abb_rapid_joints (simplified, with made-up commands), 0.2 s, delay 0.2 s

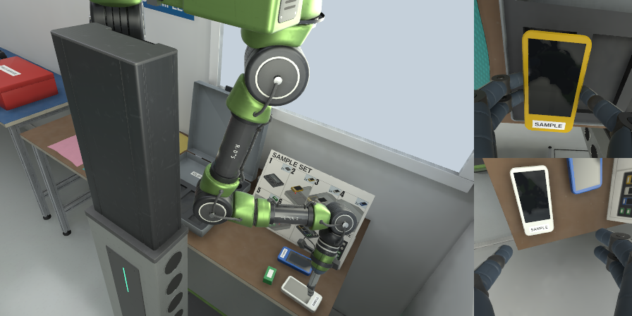R joints 57 -21 112 -24 -104 -55, 189 -436 135, 21 -8 -97, 97 -6 22, 100, tips 0 -59 145, 12 58 147, -12 58 146. L joints 45 -17 97 29 -109 47, 263 331 80, 1 -1 -100, -1 -100 1, 60, tips 0 38 145, 12 -39 146, -12 -39 146. Torso joints 824. Base. Camera -472 -476 982, 70 40 -59, 55 -83 9
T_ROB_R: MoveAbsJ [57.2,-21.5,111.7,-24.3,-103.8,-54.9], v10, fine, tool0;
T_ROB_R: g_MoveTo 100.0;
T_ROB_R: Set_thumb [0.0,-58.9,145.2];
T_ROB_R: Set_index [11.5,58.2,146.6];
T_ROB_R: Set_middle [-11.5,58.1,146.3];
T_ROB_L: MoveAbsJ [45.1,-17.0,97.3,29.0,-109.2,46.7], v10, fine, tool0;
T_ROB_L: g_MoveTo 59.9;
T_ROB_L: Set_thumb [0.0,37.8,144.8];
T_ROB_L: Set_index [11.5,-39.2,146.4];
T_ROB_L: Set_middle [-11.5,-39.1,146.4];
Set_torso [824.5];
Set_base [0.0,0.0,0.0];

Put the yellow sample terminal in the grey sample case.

T_ROB_R: g_MoveTo 100.1;
T_ROB_R: Set_thumb [0.0,-59.0,145.2];
T_ROB_R: Set_index [11.5,58.9,146.5];
T_ROB_R: Set_middle [-11.5,57.9,146.0];
T_ROB_L: MoveAbsJ [46.2,-15.7,94.6,28.1,-108.2,45.0], v60, fine, tool0;
T_ROB_L: g_MoveTo 44.9;
T_ROB_L: Set_thumb [0.0,13.6,139.1];
T_ROB_L: Set_index [11.5,-18.3,142.5];
T_ROB_L: Set_middle [-11.5,-18.2,142.5];
